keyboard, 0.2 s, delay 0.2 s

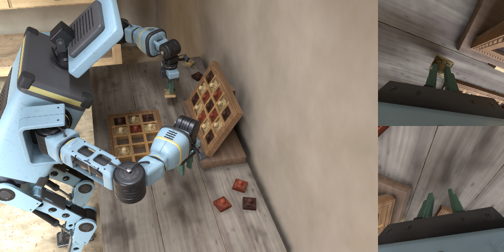R 20 1172 1098, -1 100 0, -62 0 -79, 36. L -52 1147 1569, 0 100 0, 35 0 -94, 17. Base. Camera 1238, 2 66 75, 100 -3 0

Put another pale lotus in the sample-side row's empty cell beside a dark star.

R> d35 f1 s30 q3 L> a13 s43 q1 x17
